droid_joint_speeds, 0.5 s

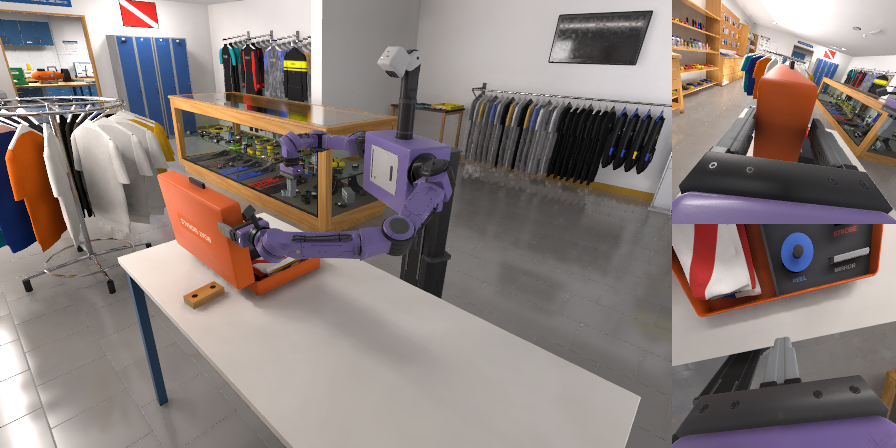R joints 76 67 110 124 -48 -123 -101, 417 -242 242, 0 0 -100, 34 -94 0, 0. L joints 62 35 121 60 -11 -57 111, 705 115 303, 37 -93 0, -92 -37 9, 73. Torso joints 824. Base. Camera 833 1196 776, -36 -84 -41, -92 39 2

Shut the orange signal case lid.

[0.00, 0.00, 0.00, 0.00, 0.00, 0.00, 0.00, 1.00, -0.06, 0.10, 0.01, 0.24, -0.06, 0.15, -0.13, 0.23, 0.000, 0.000, 0.000, 0.000]
